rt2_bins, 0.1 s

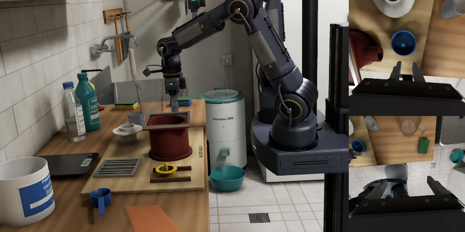R 366 -255 363, 0 0 -100, 0 -100 0, 110. L 454 63 103, 0 0 -100, 0 -100 0, 30. Base. Camera 339 1461 491, 8 -96 -28, -99 -6 -8

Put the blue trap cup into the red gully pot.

0 128 128 128 128 128 128 0 135 131 128 128 128 128 186 128 128 128
